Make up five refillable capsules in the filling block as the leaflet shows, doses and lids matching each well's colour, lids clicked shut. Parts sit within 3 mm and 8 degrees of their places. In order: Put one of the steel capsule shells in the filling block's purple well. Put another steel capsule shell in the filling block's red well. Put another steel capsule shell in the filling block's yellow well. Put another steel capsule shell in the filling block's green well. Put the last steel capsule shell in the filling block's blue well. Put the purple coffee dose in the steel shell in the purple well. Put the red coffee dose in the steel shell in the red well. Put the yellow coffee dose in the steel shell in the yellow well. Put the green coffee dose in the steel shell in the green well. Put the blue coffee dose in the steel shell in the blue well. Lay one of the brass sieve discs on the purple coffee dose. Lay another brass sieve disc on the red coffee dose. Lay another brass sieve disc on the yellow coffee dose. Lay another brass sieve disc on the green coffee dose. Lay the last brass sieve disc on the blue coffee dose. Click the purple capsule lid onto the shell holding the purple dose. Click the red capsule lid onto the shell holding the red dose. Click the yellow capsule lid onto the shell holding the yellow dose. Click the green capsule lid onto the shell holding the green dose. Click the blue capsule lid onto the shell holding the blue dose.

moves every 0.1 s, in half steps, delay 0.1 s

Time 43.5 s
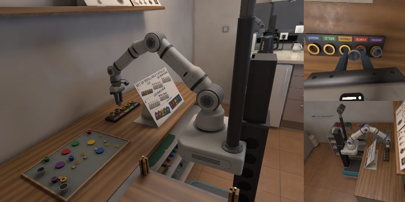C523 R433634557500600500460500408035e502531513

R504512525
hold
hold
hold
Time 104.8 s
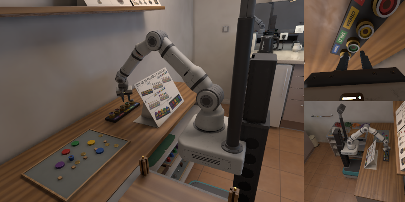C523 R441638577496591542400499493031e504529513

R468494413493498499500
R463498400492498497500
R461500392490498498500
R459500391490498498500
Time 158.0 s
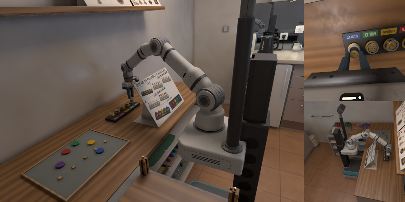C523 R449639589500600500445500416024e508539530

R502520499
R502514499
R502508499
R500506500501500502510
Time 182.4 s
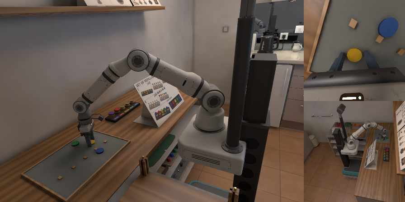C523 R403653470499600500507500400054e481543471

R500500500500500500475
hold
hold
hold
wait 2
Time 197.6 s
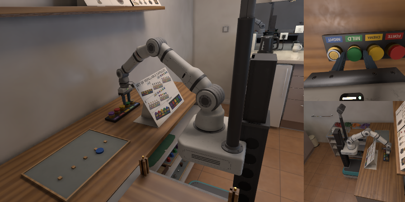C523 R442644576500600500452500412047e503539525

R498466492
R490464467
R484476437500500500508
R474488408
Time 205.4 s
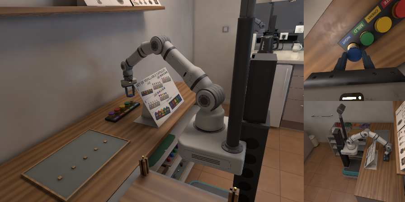C523 R448635588499600500408499462040e509537529

hold
hold
hold
R502514499
R502528499
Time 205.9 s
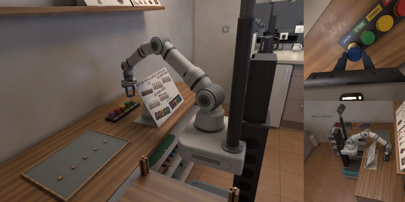C523 R449635589499600500407500462040e509537529

R502536499
R500528500
R500520500
R500514500
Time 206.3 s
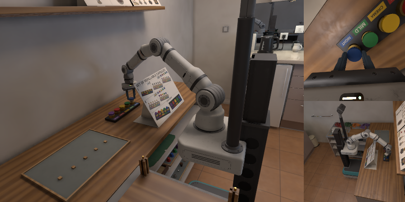C523 R449641589500600500407500462040e508540530

R500514500
R502514499
R500518500
R500520500
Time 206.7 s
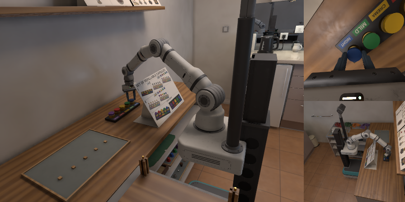C523 R449644589499600500407500462040e507541531

R500528500
R500534500
R500534500
hold
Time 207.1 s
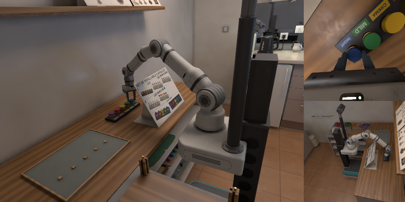C523 R449645589499600501407499462040e507542531

hold
hold
R502512499
R502498499499500498510
R502494499499500498507
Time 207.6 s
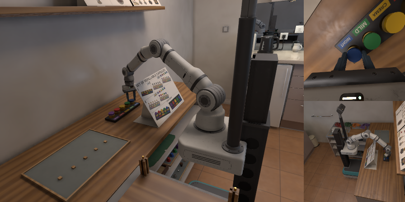C523 R449645589499600501407499462039e507542531

hold
hold
R500496500
R499478498
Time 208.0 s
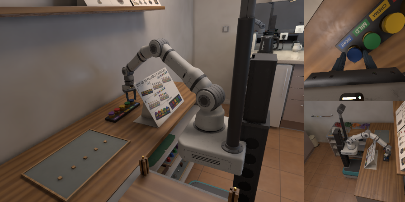C523 R449644589500600500407500462046e507541531

R499454494500498500540
R501426484500494500540
R503410470500492500540
R504402451500490500540
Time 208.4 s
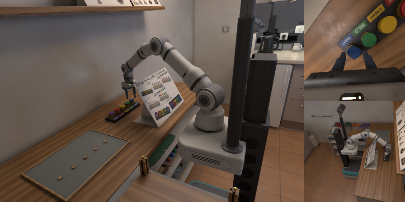C523 R449637587500600500408500461050e509537529

R505404435500492500540
R506414419500492500532
R508424409497492499500
R509434406497490499500
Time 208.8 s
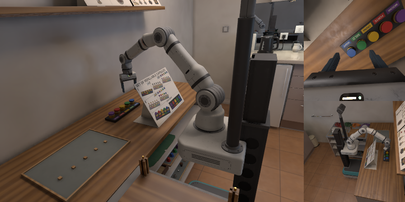C523 R450618575499600501411500455086e515524518

R507444411499492498500
R504458428500492500500
R503470447
R503484474
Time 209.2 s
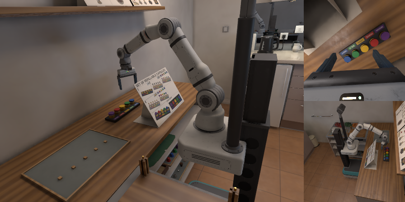C523 R451606558500600501413500450100e521514506

hold
hold
R500502500
hold
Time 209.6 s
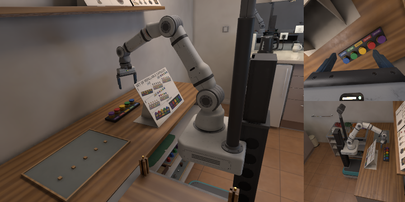C523 R451604555499600500414500449100e522513504

hold
hold
hold
hold
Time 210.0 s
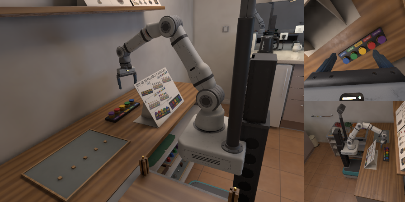C523 R451605555499600500414500449100e522513504

hold
hold
hold
hold
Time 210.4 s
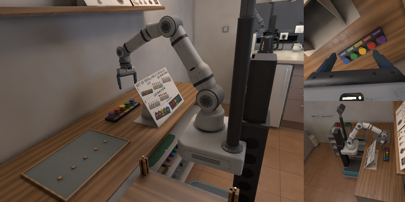C523 R451605555499600500414500449100e522513504

done
